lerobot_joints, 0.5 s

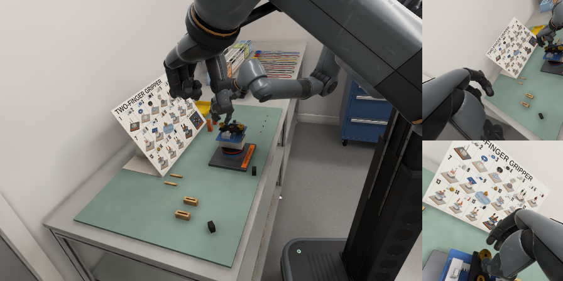R joints 1 15 -37 116 -25 -93 67, 487 -150 175, 7 -2 -100, 85 -53 7, 23, tips 17 28 123, 25 68 125, 6 68 125, -13 40 66. L joints 13 75 17 122 99 -87 -8, 483 316 463, 0 0 -100, -70 71 0, 32, tips 17 -13 109, 27 -79 110, 6 -44 75, -13 -40 67. Torso joints 837. Base. Camera 425 713 660, 11 -83 -55, -99 -7 -9
{"right_j1.pos": 1.5, "right_j2.pos": 14.7, "right_j3.pos": -36.7, "right_j4.pos": 116.4, "right_j5.pos": -25.4, "right_j6.pos": -92.8, "right_j7.pos": 66.8, "right_grip.pos": 24, "right_thumb_x.pos": 17.1, "right_thumb_y.pos": 27.8, "right_thumb_z.pos": 123.4, "right_index_x.pos": 25.4, "right_index_y.pos": 67.6, "right_index_z.pos": 124.5, "right_middle_x.pos": 5.6, "right_middle_y.pos": 67.8, "right_middle_z.pos": 124.7, "right_ring_x.pos": -13.1, "right_ring_y.pos": 40.1, "right_ring_z.pos": 66.3, "left_j1.pos": 13.4, "left_j2.pos": 74.5, "left_j3.pos": 17.4, "left_j4.pos": 122.1, "left_j5.pos": 99.0, "left_j6.pos": -86.7, "left_j7.pos": -7.5, "left_grip.pos": 33, "left_thumb_x.pos": 17.2, "left_thumb_y.pos": -13.3, "left_thumb_z.pos": 109.1, "left_index_x.pos": 26.9, "left_index_y.pos": -78.8, "left_index_z.pos": 110.2, "left_middle_x.pos": 5.6, "left_middle_y.pos": -43.9, "left_middle_z.pos": 74.7, "left_ring_x.pos": -13.1, "left_ring_y.pos": -40.2, "left_ring_z.pos": 66.6, "t1.pos": 837.2, "forward.pos": 0.0, "left.pos": 0.0, "turn_left.pos": 0.0}

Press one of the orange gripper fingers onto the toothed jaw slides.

{"right_j1.pos": -3.5, "right_j2.pos": 33.0, "right_j3.pos": -22.6, "right_j4.pos": 124.9, "right_j5.pos": 6.3, "right_j6.pos": -72.1, "right_j7.pos": 36.8, "right_grip.pos": 23, "right_thumb_x.pos": 17.2, "right_thumb_y.pos": 27.4, "right_thumb_z.pos": 123.4, "right_index_x.pos": 25.2, "right_index_y.pos": 65.8, "right_index_z.pos": 125.1, "right_middle_x.pos": 5.6, "right_middle_y.pos": 66.5, "right_middle_z.pos": 124.0, "right_ring_x.pos": -13.1, "right_ring_y.pos": 40.2, "right_ring_z.pos": 66.9, "left_j1.pos": 13.4, "left_j2.pos": 74.5, "left_j3.pos": 17.4, "left_j4.pos": 121.9, "left_j5.pos": 99.0, "left_j6.pos": -86.8, "left_j7.pos": -7.6, "left_grip.pos": 33, "left_thumb_x.pos": 17.2, "left_thumb_y.pos": -12.7, "left_thumb_z.pos": 109.5, "left_index_x.pos": 27.0, "left_index_y.pos": -78.6, "left_index_z.pos": 110.3, "left_middle_x.pos": 5.6, "left_middle_y.pos": -43.9, "left_middle_z.pos": 74.8, "left_ring_x.pos": -13.3, "left_ring_y.pos": -40.2, "left_ring_z.pos": 66.7, "t1.pos": 836.8, "forward.pos": 0.0, "left.pos": 0.0, "turn_left.pos": 0.0}
